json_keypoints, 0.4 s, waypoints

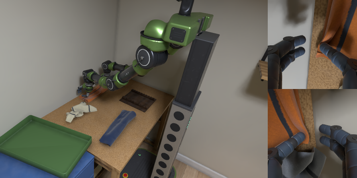R 725 -190 35, 61 -1 -79, 79 0 61, 24, tips 0 -22 146, 12 20 147, -12 20 147. L 726 50 37, 62 0 -78, -78 0 -62, 25, tips 0 22 146, 12 -20 147, -12 -20 147. Base. Camera -218 998 939, 37 -77 -52, -86 -50 13
{"right": {"points": [651.8, -189.0, 130.0, 707.8, -189.8, 21.5, 742.9, -189.8, 48.8], "thumb": [0.0, -21.5, 145.5], "index": [11.5, 20.0, 146.6], "middle": [-11.5, 20.0, 147.0]}, "left": {"points": [651.5, 49.7, 131.2, 708.4, 49.8, 23.2, 743.5, 49.9, 50.9], "thumb": [0.0, 21.8, 145.7], "index": [11.5, -19.9, 146.7], "middle": [-11.5, -20.2, 146.7]}, "base": [0.0, 0.0, 0.000]}

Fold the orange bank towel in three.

{"right": {"points": [652.0, -189.1, 136.0, 701.0, -189.9, 22.3, 749.8, -190.0, 60.0], "thumb": [0.0, -32.0, 145.5], "index": [11.5, 30.5, 146.6], "middle": [-11.5, 30.5, 147.0]}, "left": {"points": [650.5, 49.5, 136.5, 700.6, 49.6, 23.2, 749.3, 49.7, 61.7], "thumb": [0.0, 31.8, 145.7], "index": [11.5, -30.9, 146.7], "middle": [-11.5, -30.6, 146.7]}, "base": [0.0, -0.1, 0.000]}
